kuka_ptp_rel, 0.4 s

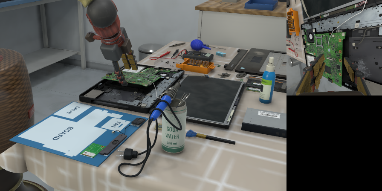R joints 17 2 51 97 58 43 -43, 532 13 64, 23 53 -81, -32 -75 -58, 57. Torso joints 93. Base. Camera 566 -1116 457, 2 92 -39, 100 -2 1

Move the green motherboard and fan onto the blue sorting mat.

PTP_REL {A1 3.69, A2 1.86, A3 0.98, A4 -0.60, A5 6.00, A6 6.01, A7 -8.44}
GRIP(56.2)
SET_torso({t1 1.0})
